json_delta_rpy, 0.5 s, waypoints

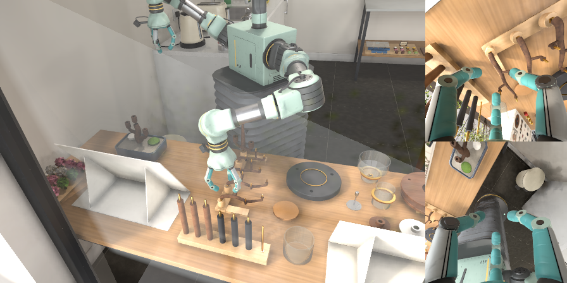R 400 -196 1160, 1 0 -100, -72 -70 -1, 46, tips 0 -31 147, 27 16 146, -27 15 147. L 479 428 865, -8 9 -99, -74 -67 0, 57, tips 0 36 147, 32 -18 147, -32 -18 146. Base. Camera 859 1099 1577, -37 -73 -57, -86 50 -8

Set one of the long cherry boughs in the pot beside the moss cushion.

{"right": {"position": {"x": -0.1, "y": 0.0, "z": -0.1}, "thumb": {"thumb_x": 0.0, "thumb_y": -0.1, "thumb_z": 0.0}, "index": {"index_x": -0.4, "index_y": -0.3, "index_z": -0.1}, "middle": {"middle_x": 0.1, "middle_y": -0.1, "middle_z": -0.1}}, "left": {"position": {"x": 1.4, "y": -1.7, "z": -54.2}, "rotation": {"roll": 0.0, "pitch": 0.1, "yaw": 0.0}, "grip": 0.18, "thumb": {"thumb_x": 0.0, "thumb_y": -16.5, "thumb_z": -2.0}, "index": {"index_x": -15.2, "index_y": 8.9, "index_z": -2.6}, "middle": {"middle_x": 15.6, "middle_y": 9.0, "middle_z": -2.6}}, "base": {"forward": 0.0, "left": -0.1, "turn_left": 0.0}}
